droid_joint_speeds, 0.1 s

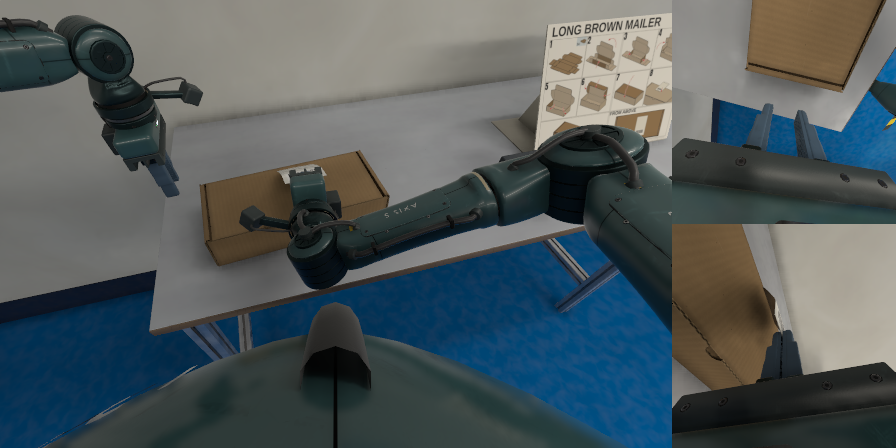R joints 79 9 -110 106 -2 -88 16, 513 52 137, 95 15 -26, 25 6 97, 0. L joints 107 50 -113 93 101 -79 -31, 496 280 147, 0 -1 -100, -94 -33 1, 28. Torso joints 377. Base. Head 0 50. Camera 107 -1 500, 64 0 -77, 0 -100 0

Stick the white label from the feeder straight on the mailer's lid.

[-0.11, -0.04, -0.05, -0.08, -0.08, -0.02, 0.05, 1.00, -0.19, -0.70, 0.18, -0.44, 0.07, 0.00, 0.28, 0.75, 0.000, 0.000, 0.000, 0.00, 0.00, 0.00]
